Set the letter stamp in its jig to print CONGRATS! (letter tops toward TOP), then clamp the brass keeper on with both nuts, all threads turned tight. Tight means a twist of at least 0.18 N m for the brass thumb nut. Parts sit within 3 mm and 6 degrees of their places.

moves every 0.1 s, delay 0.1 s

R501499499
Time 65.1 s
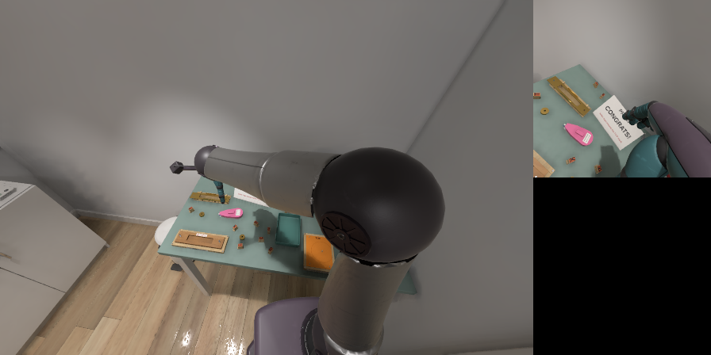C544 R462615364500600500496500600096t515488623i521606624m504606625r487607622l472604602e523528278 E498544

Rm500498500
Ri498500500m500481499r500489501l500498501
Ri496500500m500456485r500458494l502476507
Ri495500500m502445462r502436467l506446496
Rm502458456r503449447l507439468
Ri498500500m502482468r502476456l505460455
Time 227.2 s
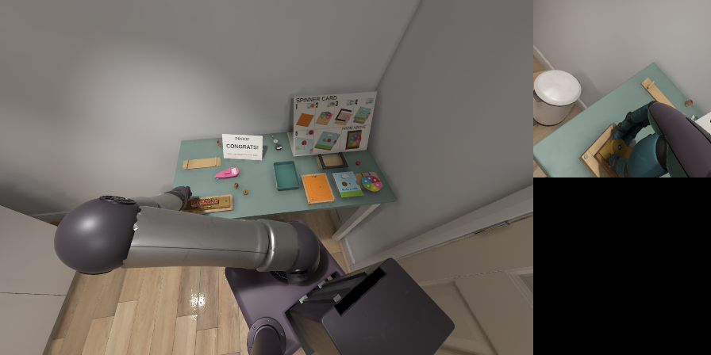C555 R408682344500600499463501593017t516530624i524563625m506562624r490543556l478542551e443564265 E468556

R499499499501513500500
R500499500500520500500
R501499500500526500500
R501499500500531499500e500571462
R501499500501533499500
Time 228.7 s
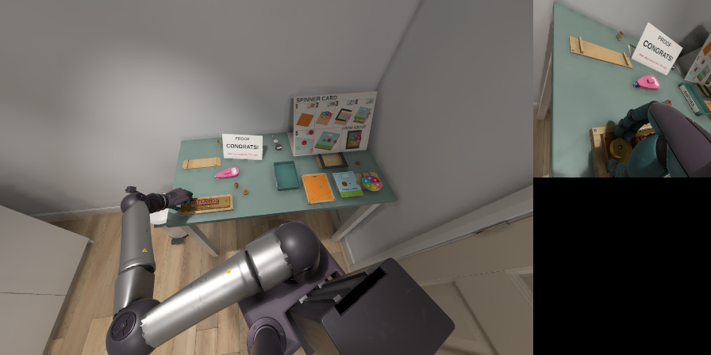C555 R408682344500600500554500584034t515522624i524572626m506571625r490543560l478540553e438612243 E468556

Rr500497504l501500506
Rr500498503
Rr500500502
Rr500500502
hold
Rr500500501
hold
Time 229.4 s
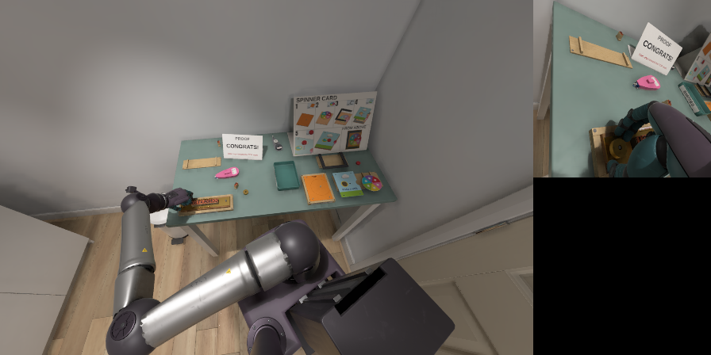C555 R408682344500600500554500584034t515522624i524572626m506571625r490540565l479539559e438612243 E468556

Rm501501501
R501497500500488500500
R501493500500467500500e509479483
R502490499500451500500e511461482
R502490499501450500500m499500500e510452488
R502491500501457501500e506443503
R502495500501462501500
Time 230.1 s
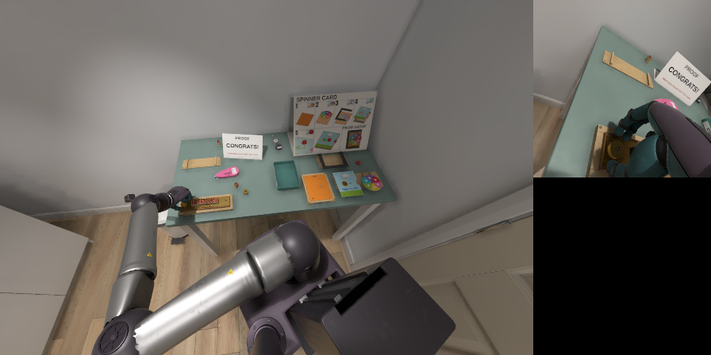C555 R408679344500600499513501599034t515522624i524572626m507572626r490540565l479540559e440601239 E468556

R502496500500467501500
R502497500501474500500
R502498500501482500500
R502500500501487500500e507455541
R505504500500489499500e510451559
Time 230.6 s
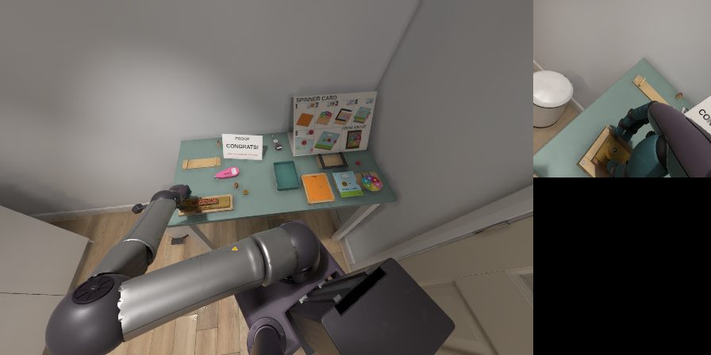C555 R408678344500600500466500594034t515522624i524572626m506572626r490540565l479540559e443570255 E468556

R505503500499490499500e520440585
R503499500500489500500e528444592
R498493500500488501500e530458580
R497494499501488502500e524476558
R498497498500488501500
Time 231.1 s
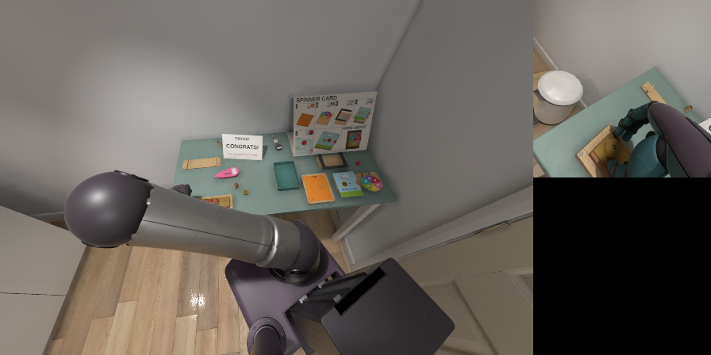C556 R409679344501600500453500588034t515522624i524572626m506572626r490540565l479540559e450552283 E468556

R500499498500489501500
R501499499499489500500
R501499499500489500500
R501499500500487500500
R501500500500479500500
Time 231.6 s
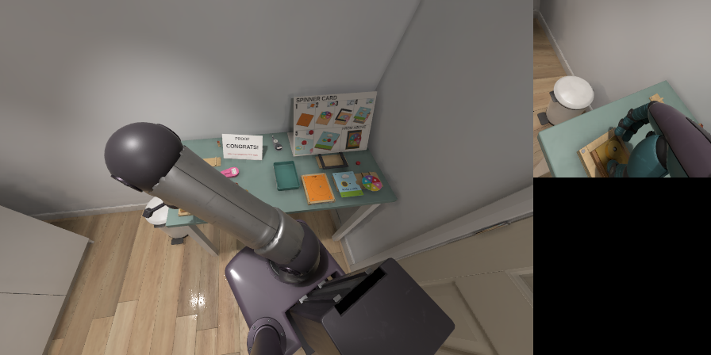C555 R408678344500600500437500578034t515522624i524572626m506572626r490540565l479540559e458547301 E468556

R502500500499469500500
R502500500499462501500
R502499499499457501500
R501499499499454501500
R501498499499451501500
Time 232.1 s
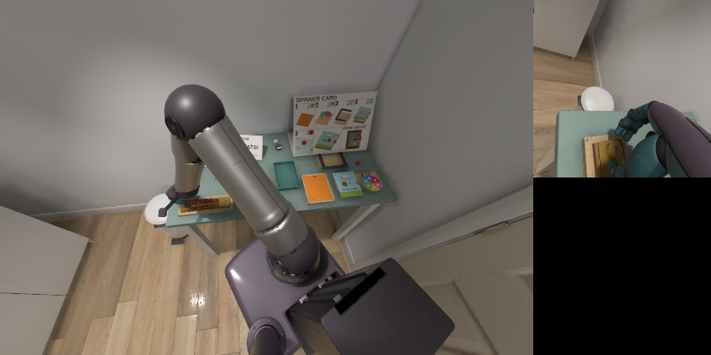C556 R408678343501600500408501539034t515522624i524572626m506572626r490540565l479540559e477549330 E468556

R501499500499445501500
R502498502500437501500e574575582
R502498504500431502500
R502497504499428502500e527582546
R502499502499427501500e495570526
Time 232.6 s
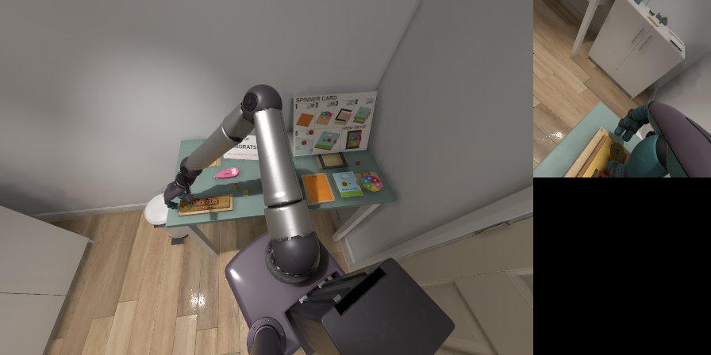C556 R407678343501600501411501454034t515522624i524572626m506572626r490540565l479540559e502577361 E468556

R501499500499426500500
R501500498499426500500
R501500498499426499500
R501502498499426499500
R501504497499426498500
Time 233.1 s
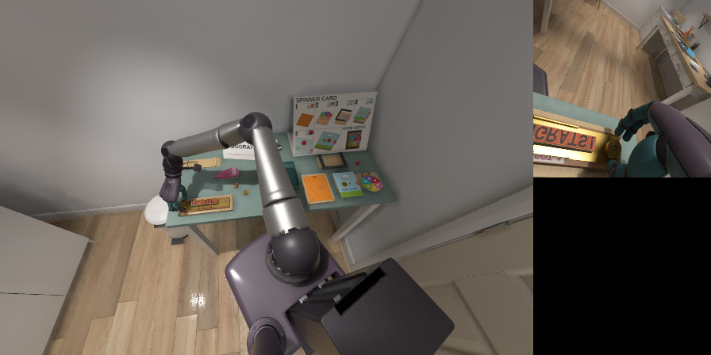C556 R408678344498600501499501400034t515522624i524572626m506572626r490540565l479540559e484595360 E468556

R501507497500426498500
R501510497500426498500i500498499m500498499e447512469
R501509497500440499500t500504500i500494499m500494499
R501505498500464498500i500495500
Rt500504500m500495500
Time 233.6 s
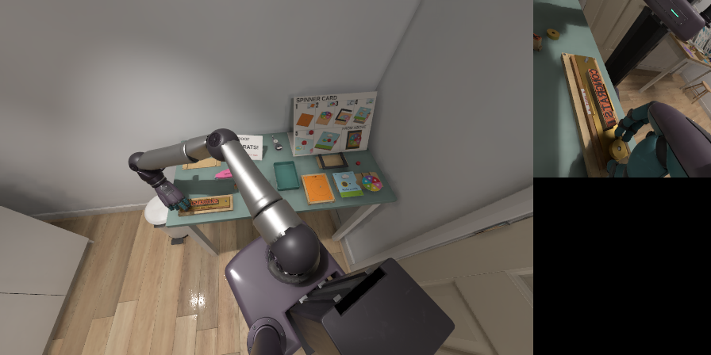C556 R408681344498600500580501441031t515523624i524569625m506570625r490540565l479540559e466599352 E468556

Rt500504500i500497500m500496500
R501500498500499500500i500495500m500496500
Rt500504500m500495500
Rt500499500i500496500m500501500
Rt500505499i499499499m500498499
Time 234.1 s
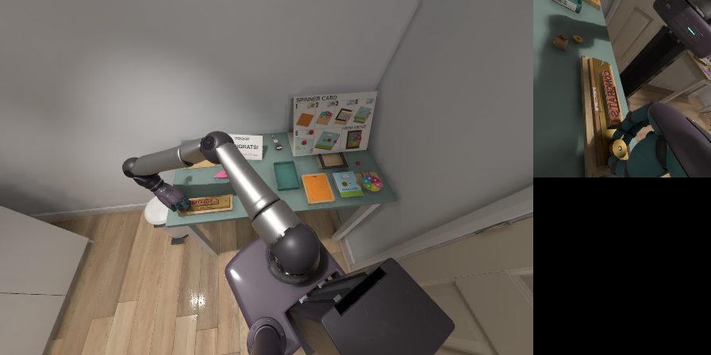C556 R408681344500600500588500452020t515528625i524563626m506563626r490540565l479540559e464598350 E468556

Rt501513496i499495498m500495497r500501498l500500498
Rt501519494i499492497m500491496r500500497
Rt501514496i499493498m500494498l500500497
Rt501514496m500493498r500500497
Rr500500497l501501498
Rt501515496i499493498l501501498
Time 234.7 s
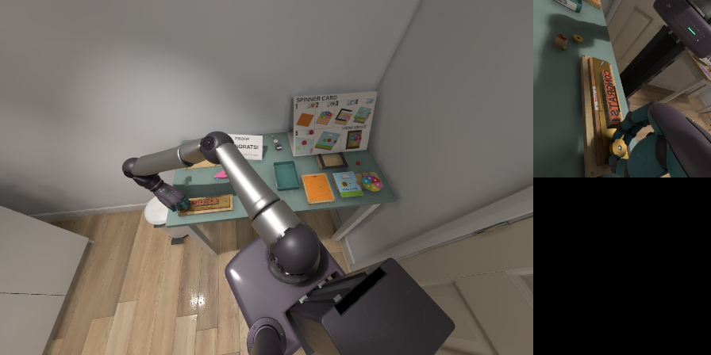C556 R408681344500600500588500452018t515530624i524563625m506563625r490540562l479540556e464599350 E468556

Rr500500497l501501498
Rt501516495i499492498l500500498
Rr500501497l500500498
Rt501517495m499493497l500500498
R502499500500515500500l500501498
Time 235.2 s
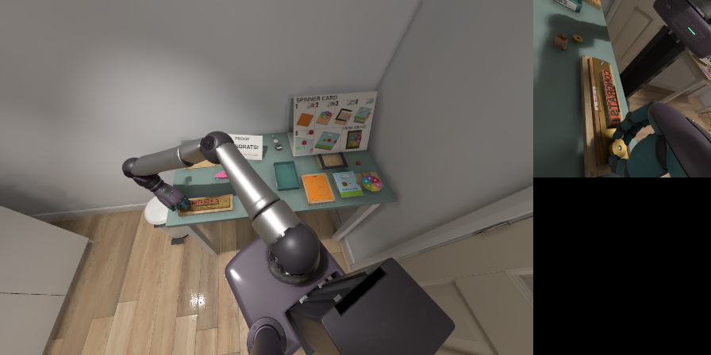C556 R408681344500600500588500452018t515530624i524562625m506563625r490540558l479541553e464599350 E468556

R502500500500539500500t502518495m500492497r499501499
R503500500500560500500t502518494i498491497
R503500499500570500500m500492497r500501499e550499529
R502499499499573500500t502520493r500502499
R502499499499574501500t503520493m499491496
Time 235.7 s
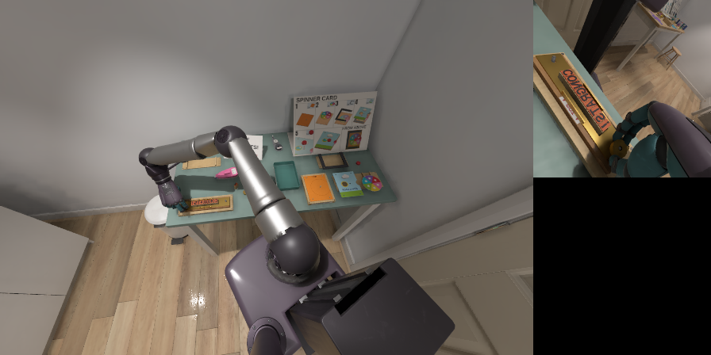C556 R408682344500600501529501404017t514529624i524561625m506563625r490542556l478541551e478598358 E468556

R501499499499574501500
R501499499499574501500
R501499499499574501500
R501499499500574501500
R501500499500574501500
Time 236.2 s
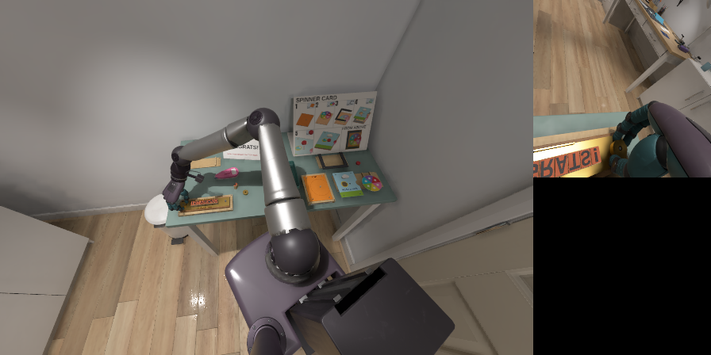C556 R408682343501600500428500430017t515530624i524561625m506562625r490543556l478541551e500584363 E468556

R501501498500573500500
R501500498500569501500
R501500500500564501500
R502500501501558501500
R502500501501554500500
